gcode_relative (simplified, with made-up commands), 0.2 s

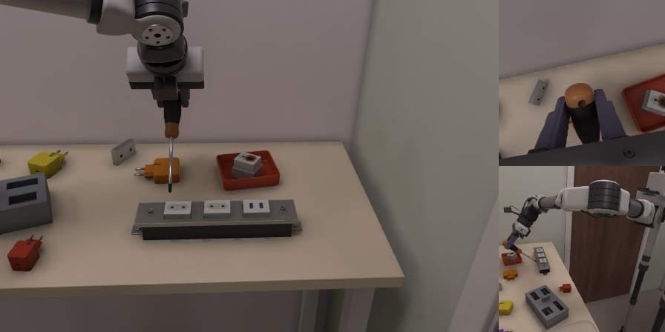R 864 55 154, 57 22 -79, 36 -93 0, 30. Base. Camera 208 -280 474, 81 24 -53, 30 -95 2

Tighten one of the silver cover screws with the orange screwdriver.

G91 G1 X0.3 Y-5.8 Z-21.3 A0.4 B-1.5 C-0.5 S24.4
